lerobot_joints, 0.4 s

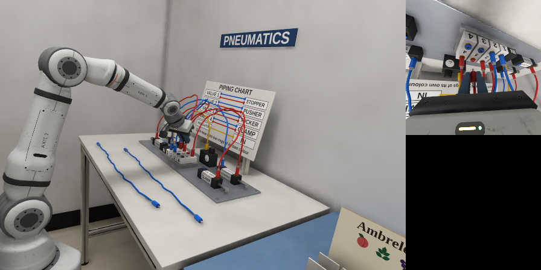R joints 22 9 102 25 29 -36, 640 -179 945, 68 -4 -73, 6 100 0, 13. Torso joints 253. Base. Camera -343 -658 1240, 90 37 -24, 40 -91 11
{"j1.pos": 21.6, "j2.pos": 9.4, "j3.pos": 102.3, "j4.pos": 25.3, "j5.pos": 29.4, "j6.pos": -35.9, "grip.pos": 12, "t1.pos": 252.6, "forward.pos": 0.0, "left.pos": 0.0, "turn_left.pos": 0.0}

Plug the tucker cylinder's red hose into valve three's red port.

{"j1.pos": 20.5, "j2.pos": 13.9, "j3.pos": 99.9, "j4.pos": 25.7, "j5.pos": 27.0, "j6.pos": -36.0, "grip.pos": 0, "t1.pos": 252.7, "forward.pos": -0.2, "left.pos": 0.0, "turn_left.pos": 0.0}
